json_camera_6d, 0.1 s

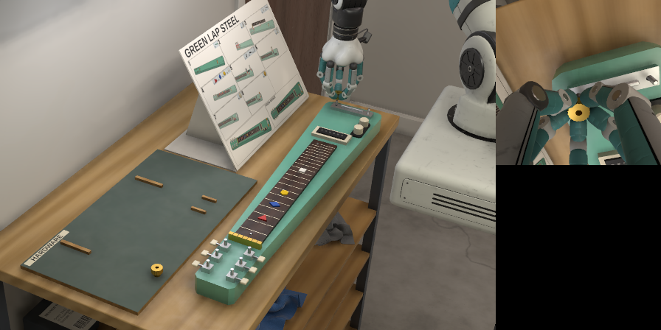R 223 -181 1952, -5 84 54, -11 53 -84, 16, tips 0 -16 146, 16 -5 146, 10 13 146, -9 12 146, -15 -6 146. Base. Camera 976, 4 -84 -54
{"arm": {"position": [0.223, -0.181, 1.952], "rotation": [0.993, 0.096, -0.067, -0.108, 0.532, -0.840], "gripper": 0.016, "thumb": [0.000, -0.016, 0.146], "index": [0.016, -0.005, 0.146], "middle": [0.010, 0.013, 0.146], "ring": [-0.009, 0.012, 0.146], "little": [-0.015, -0.006, 0.146]}, "base": [0.000, 0.000, 0.000]}

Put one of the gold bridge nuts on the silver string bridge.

{"arm": {"position": [0.223, -0.180, 1.950], "rotation": [0.993, 0.096, -0.067, -0.108, 0.532, -0.840], "gripper": 0.002, "thumb": [0.000, -0.010, 0.142], "index": [0.005, -0.004, 0.140], "middle": [0.004, 0.007, 0.142], "ring": [-0.003, 0.004, 0.140], "little": [-0.004, -0.003, 0.140]}, "base": [0.000, 0.000, 0.000]}
